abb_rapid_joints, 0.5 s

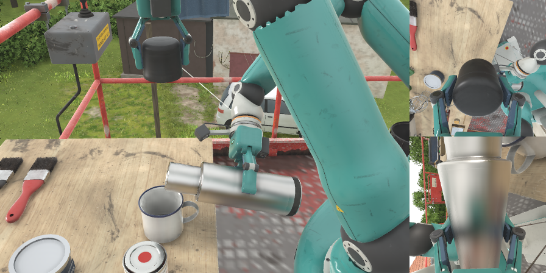R joints -29 50 106 54 57 119, 310 182 99, -53 69 -49, 50 -22 -84, 72. L joints -15 25 63 -20 97 161, 504 198 322, 0 0 -100, -54 -84 0, 72. Torso joints 541. Camera 1 594 562, 59 -60 -54, -71 -70 -1
T_ROB_R: MoveAbsJ [-29.3,50.5,106.0,54.4,56.7,118.7], vmax, fine, tool0;
T_ROB_R: g_MoveTo 71.6;
T_ROB_L: MoveAbsJ [-15.4,25.3,62.6,-19.6,97.1,161.1], vmax, fine, tool0;
T_ROB_L: g_MoveTo 71.8;
Set_torso [541.2];

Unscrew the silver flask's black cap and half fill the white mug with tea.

T_ROB_R: MoveAbsJ [-29.7,50.2,104.6,52.4,58.4,123.6], vmax, fine, tool0;
T_ROB_R: g_MoveTo 63.0;
T_ROB_L: MoveAbsJ [-15.4,25.2,62.7,-19.6,97.0,161.2], vmax, fine, tool0;
T_ROB_L: g_MoveTo 62.6;
